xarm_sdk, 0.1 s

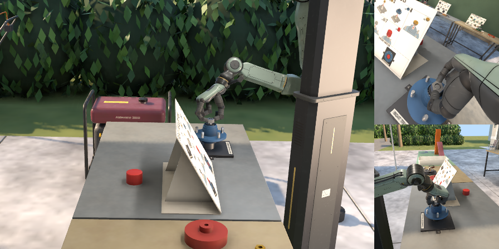R 167 354 124, -28 8 -96, 22 97 2, 11, tips 23 34 128, 24 76 131, 8 53 76, -13 51 68. Base. Camera -1548 1551 816, 80 -51 -32, -53 -85 3
arm.set_servo_cartesian([167.0, 353.9, 124.1, 178.9, -16.9, 167.3])
arm.set_gripper_position(83)
arm.move_thumb(23.2, 34.1, 128.5)
arm.move_index(24.1, 75.8, 130.9)
arm.move_middle(8.1, 53.2, 76.2)
arm.move_ring(-13.4, 50.8, 67.6)
base.move(0.0, 0.0, 0.0)

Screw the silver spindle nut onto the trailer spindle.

arm.set_servo_cartesian([166.8, 354.0, 122.0, 178.9, -16.9, 157.3])
arm.set_gripper_position(0)
arm.move_thumb(23.2, 38.9, 126.2)
arm.move_index(24.6, 67.6, 128.0)
arm.move_middle(8.1, 53.3, 76.1)
base.move(0.2, 0.0, 0.0)
